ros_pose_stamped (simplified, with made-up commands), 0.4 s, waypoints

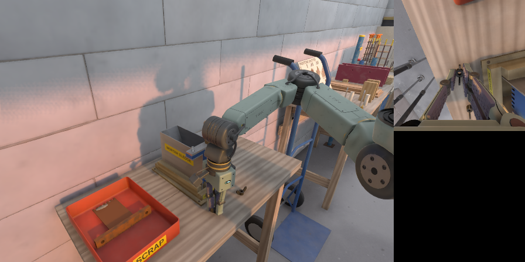R 560 159 32, 0 0 -100, 97 -25 0, 15. Base. Camera 252 545 527, 64 -63 -45, -70 -71 0
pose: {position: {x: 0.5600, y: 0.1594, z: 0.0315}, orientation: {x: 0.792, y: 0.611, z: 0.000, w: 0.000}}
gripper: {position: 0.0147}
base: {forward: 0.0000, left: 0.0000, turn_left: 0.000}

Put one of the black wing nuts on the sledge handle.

pose: {position: {x: 0.5599, y: 0.1594, z: 0.1929}, orientation: {x: 0.711, y: 0.704, z: 0.002, w: 0.000}}
gripper: {position: 0.0078}
base: {forward: 0.0000, left: -0.0002, turn_left: 0.000}
